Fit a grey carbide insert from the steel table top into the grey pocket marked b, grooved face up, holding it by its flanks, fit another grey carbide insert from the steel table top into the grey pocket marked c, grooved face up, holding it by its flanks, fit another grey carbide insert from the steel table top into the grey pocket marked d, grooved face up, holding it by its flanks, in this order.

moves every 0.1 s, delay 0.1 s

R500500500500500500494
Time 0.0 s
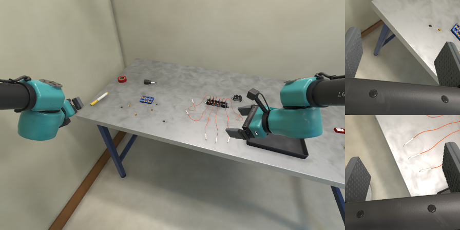C543 R551607352443560556556478580094 L398601366474546585591482537094

R497501502
R493502506500500500488
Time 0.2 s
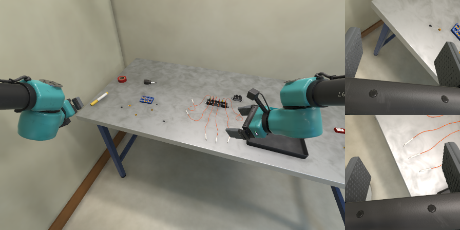C543 R551607352443560556556478580088 L398601366474546585591482537094

R487504511
R481506515499499500494
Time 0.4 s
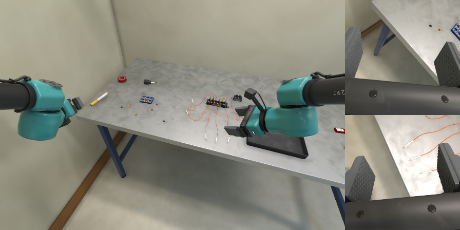C543 R548608355443560556556478580082 L398601366474546585591482537094

R474508520
R468510525499498500493
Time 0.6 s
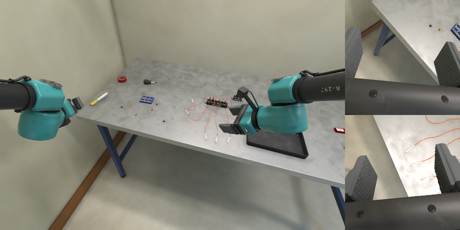C543 R540610360442561555555479581071 L398601366474546585591482537094

R465512527498498500500
R465512527498498500494
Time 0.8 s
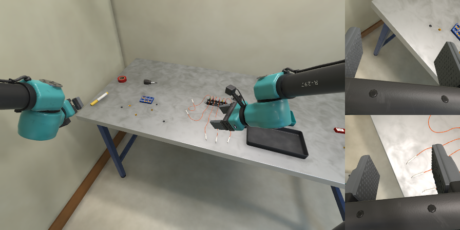C543 R535612365442561553554480582069 L398601366474546585591482537094

R464512528498497500500
R464513529498497501494
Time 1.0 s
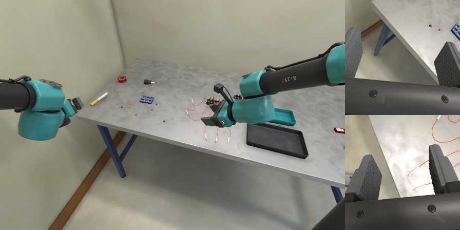C543 R525616373440562550551482584058 L398601366474546585591482537094

R465514529498497501500
R466515527497497500494
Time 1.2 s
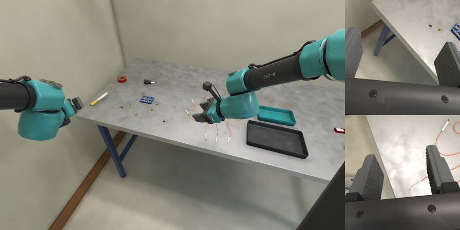C543 R519618377439563548550483585056 L398601366474546585591482537094

R465516527497497500500
R465516527497496500500
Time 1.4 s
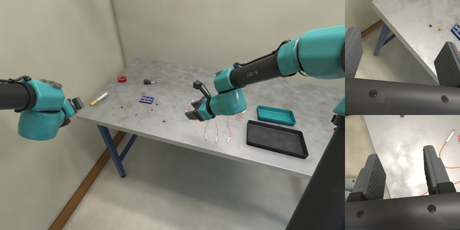C543 R511622383438564545548485587050 L398601366474546585591482537094

R467517527496496500500
R468519526496496500500
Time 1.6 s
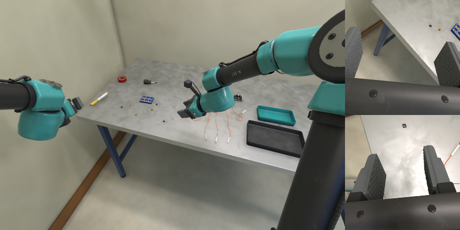C543 R504625389437566541545488589050 L398601366474546585591482537094

R467522526496495501500
R469523525496494501500
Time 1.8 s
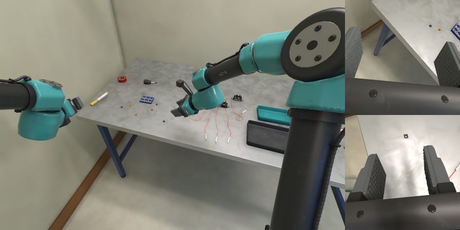C543 R496630395435567536541491591050 L398601366474546585591482537094

R471526523495494500500
R475529520495495500500
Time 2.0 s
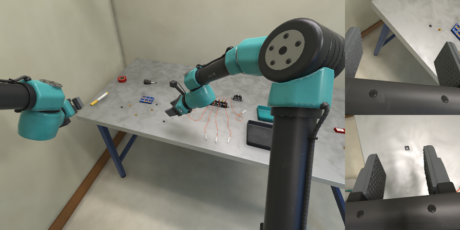C543 R489636400433568530537495593050 L398601366474546585591482537094

R481529515496496500500
R488526510497496500500
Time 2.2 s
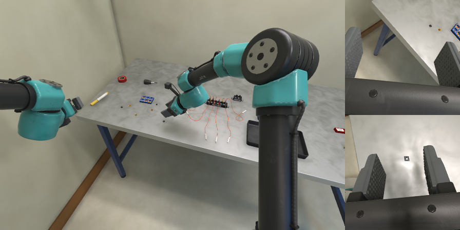C543 R485643404432569526534498594050 L398601365474546585591482537094

R494520505498497500500
R497514502
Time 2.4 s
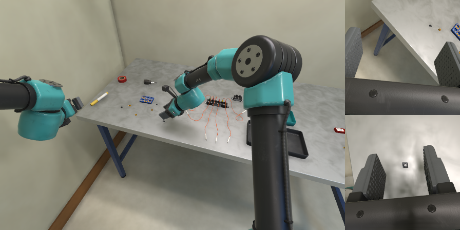C543 R483648405432570522531500595050 L398601366474546585591482537094

R499507501
hold
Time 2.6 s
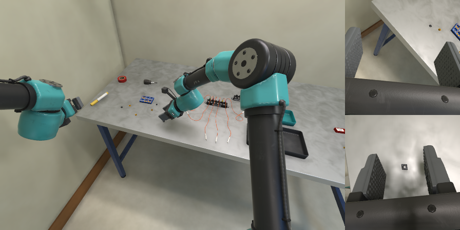C543 R483649405432569523531500595050 L398601366474546585591482537094

hold
R500501500500500500497
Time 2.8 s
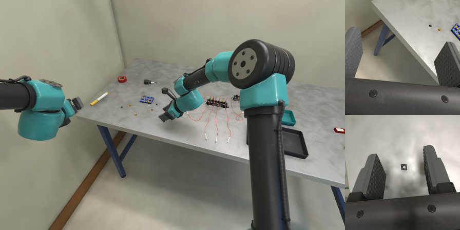C543 R483649405432569523531500595050 L398601366474546585591482537094

R498505500500500500496
R496509500
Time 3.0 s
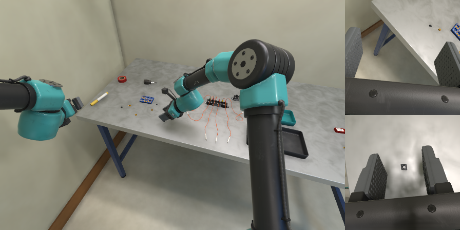C543 R483650405432569523531500595046 L398601366474546585591482537094

R495512499500500500497
R496512499
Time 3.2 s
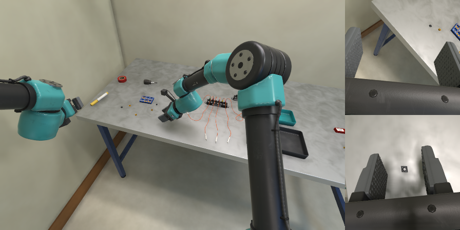C543 R481653405432569523531500595043 L398601366474546585591482537094

R498512500500499500497
R499510500
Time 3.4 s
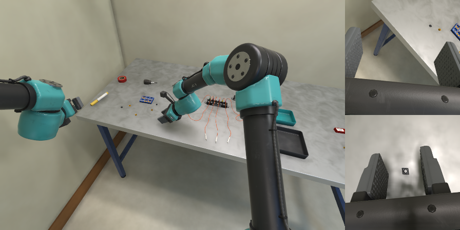C543 R481655405432569522531500595040 L398601366474546585591482537094

R499507500500500500497
R499504500
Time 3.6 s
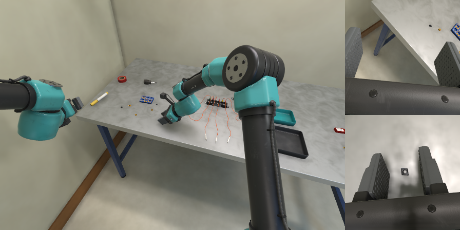C543 R481657405432569522531500595037 L398601366474546585591482537094

R500502500500500500497
hold
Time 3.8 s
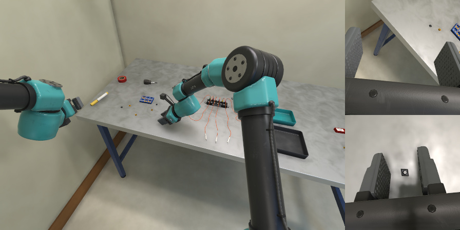C543 R481658405432569522531500595034 L398601366474546585591482537094

R500500500500500500497
hold
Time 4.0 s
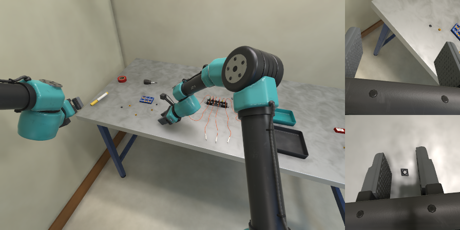C543 R481658405432569522531500595031 L398601366474546585591482537094

R500500500500500500497
hold
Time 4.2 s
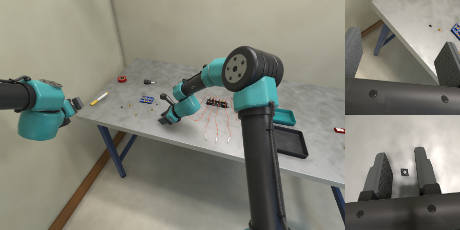C543 R481658405432569522531500595028 L398601366474546585591482537094

R500500500500500500497
hold
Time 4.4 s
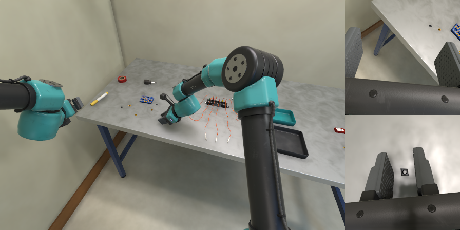C543 R481658405432569522531500595025 L398601366474546585591482537094

R500500500500500500497
hold
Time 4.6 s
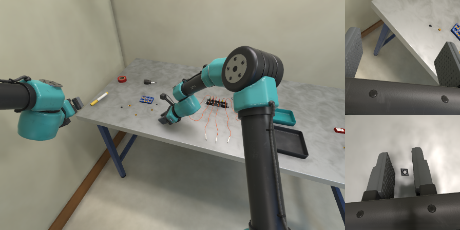C543 R481658405432569522531500595022 L398601366474546585591482537094

R500500500500500500497
hold
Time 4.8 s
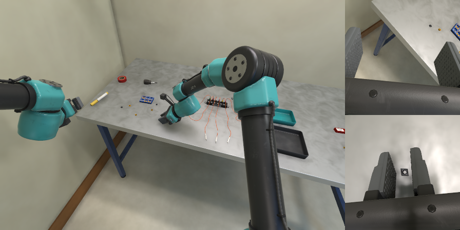C543 R481658405432569522531500595019 L398601366474546585591482537094

R500500500500500500497
hold
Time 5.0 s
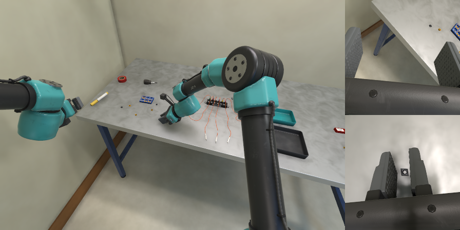C543 R481658405432569522531500595016 L398601366474546585591482537094

R500500500500500500497
hold
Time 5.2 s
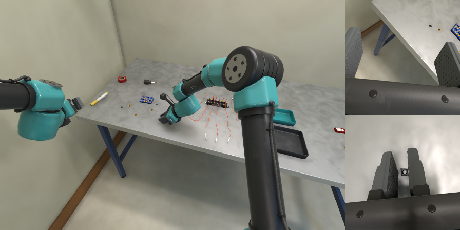C543 R481658405432569522531500595013 L398601366474546585591482537094

R500500500500500500497
hold
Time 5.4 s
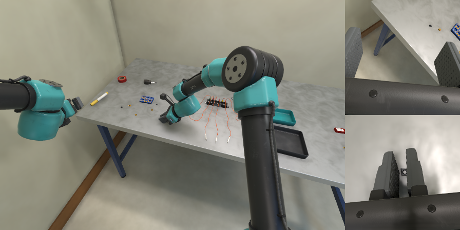C543 R481658405432569522531500595010 L398601366474546585591482537094

R500500500500500500497
hold
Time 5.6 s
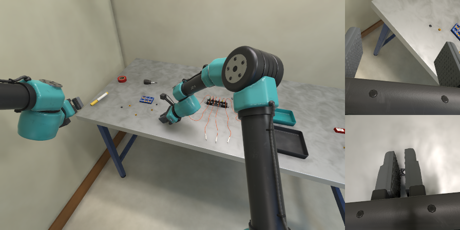C543 R481658405432569522531500595009 L398601366474546585591482537094

hold
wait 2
R499494501
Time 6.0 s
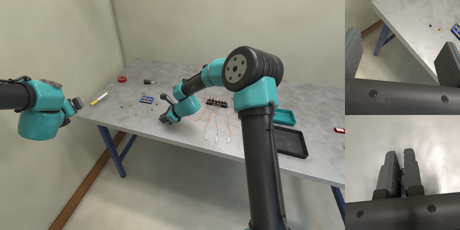C543 R481658405432569522531500595009 L398601366474546585591482537094

R498487503
R496481510
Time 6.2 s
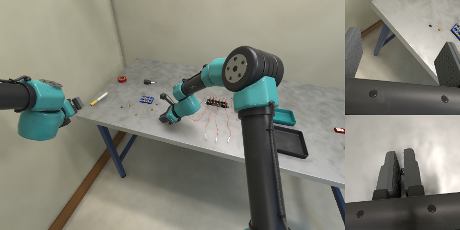C543 R480656405432569522531500595009 L398601366474546585591482537094

R493479517
R488479527500499500500
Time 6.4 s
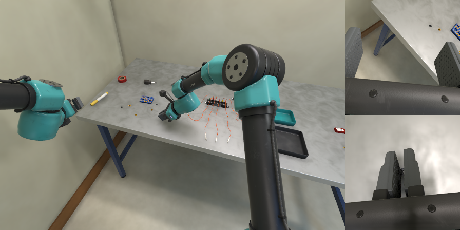C543 R479650409432569522531500595009 L398601366474546585591482537094

R483481537
R481487542500499500500
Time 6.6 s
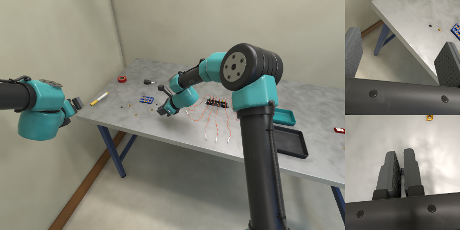C543 R476647415431569521530500595009 L398601366474546585591482537094

R480492544500499500500
R480497544500499500500
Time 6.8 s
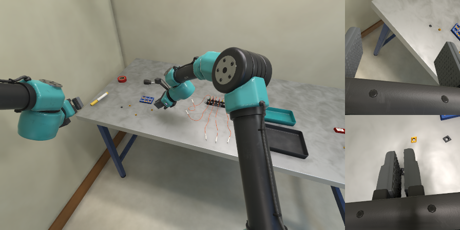C543 R472644425431570521529500596009 L398601365474546585591482537094

R480500544501499500500
R481503543501499501500
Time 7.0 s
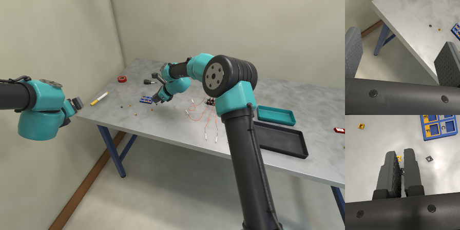C543 R467643434431570520528500596009 L398601365474546585591482537094

R482505539500499501500
R485507534500499500500
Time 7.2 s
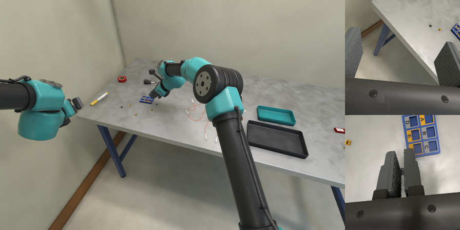C543 R463644444431570519527500596009 L398601366474546585591482537094

R489508525
R493509516
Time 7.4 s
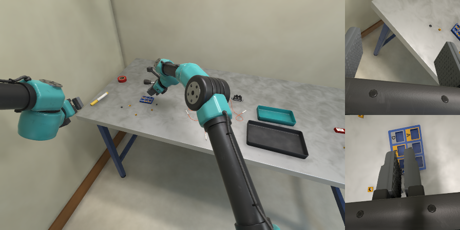C543 R460645450431570518526500597009 L398601366474546585591482537094

R496508508
R498505504
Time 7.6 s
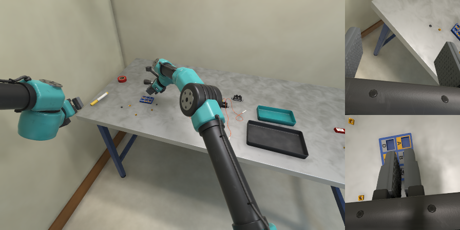C543 R459647453431570518526500597009 L398601366474546585591482537094

hold
hold
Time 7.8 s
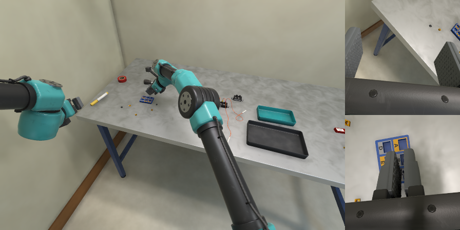C543 R458648454431570519526500597009 L398601366474546585591482537094

hold
R495503502
R489507503500499500500
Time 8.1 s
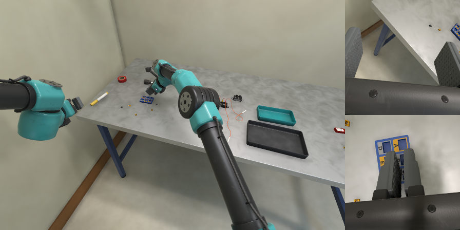C543 R458648454431570519526500596009 L398601366474546585591482537094

R488510502
R492511502
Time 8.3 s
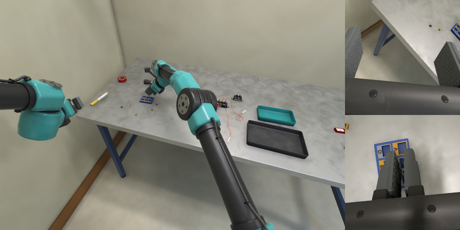C543 R455651455431570518525500597009 L398601366474546585591482537094

R496510501
R498509500
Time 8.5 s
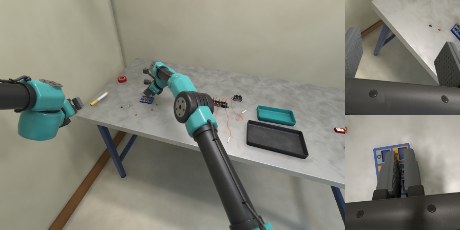C543 R454653455431570518525500597009 L398601366474546585591482537094

R499505500
R500504500500500500512
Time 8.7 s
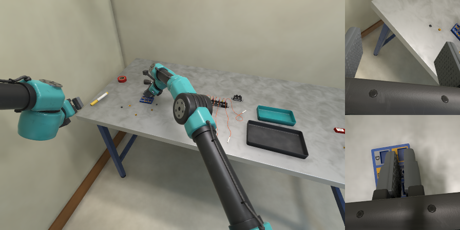C543 R454655455431570518525500597009 L398601366474546585591482537094

R500502500
hold
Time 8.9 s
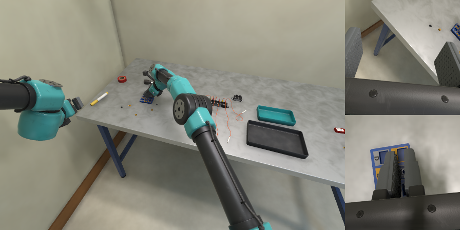C543 R454655455431570518525500597018 L398601366474546585591482537094

hold
hold
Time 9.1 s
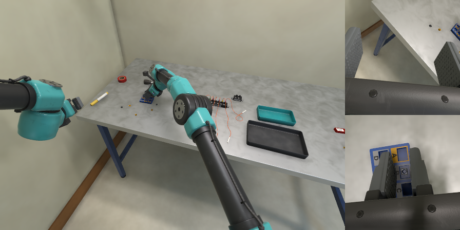C543 R454655455431570518525500597021 L398601366474546585591482537094

hold
R499494500500500500509
R497486499500500500517
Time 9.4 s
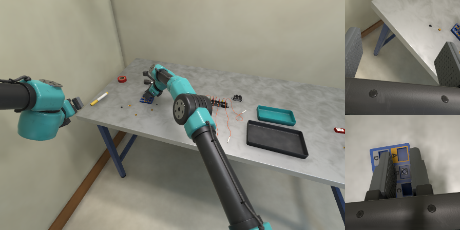C543 R454654455431570518525500597023 L398601366474546585591482537094

R492480495500502500500
R484477491500504501500
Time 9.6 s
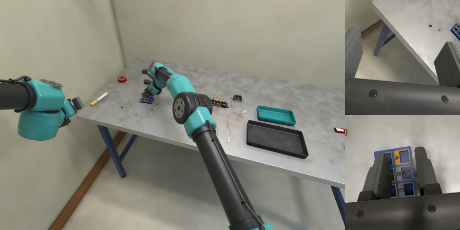C543 R452650454431570519527500596038 L398601366474546585591482537094

R472478485501507501500
R463484481501511500500
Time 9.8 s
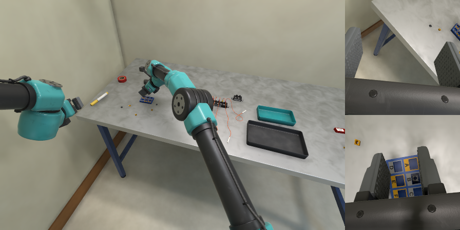C543 R446645451431569523532500595038 L398601366474546585591482537094

R458491478500513500500
R457499477500514501500
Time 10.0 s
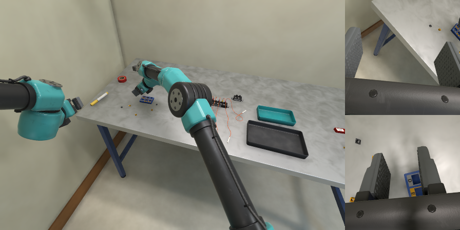C543 R437643446434569530541500591038 L398601366474546585591482537094

R459506478501513501500
R462511480501513501500
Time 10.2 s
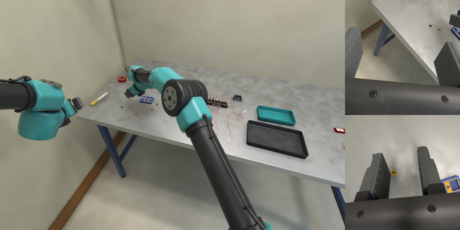C543 R426644440437568538552500585038 L398601366474546585591482537094

R472516485500511501500
R480517489500508501500
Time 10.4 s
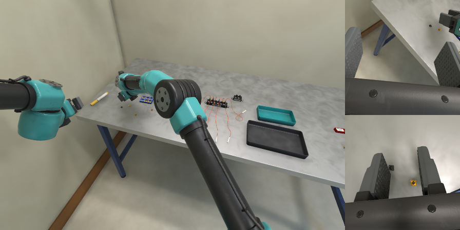C543 R421647437439567542557500582038 L398601366474546585591482537094

R489514494501505500500
R494511497501503500500
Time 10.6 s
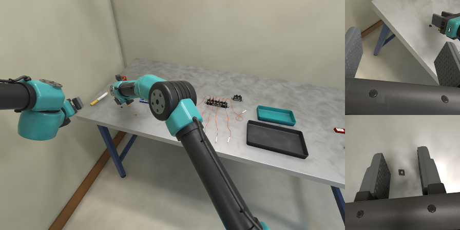C543 R418651436441567545561500579038 L398601366474546585591482537094

R498506499
hold
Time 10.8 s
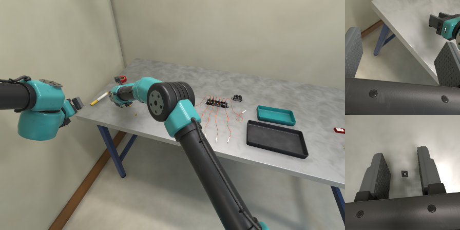C543 R418652435441567546561500579038 L398601366474546585591482537094

R500500500
hold
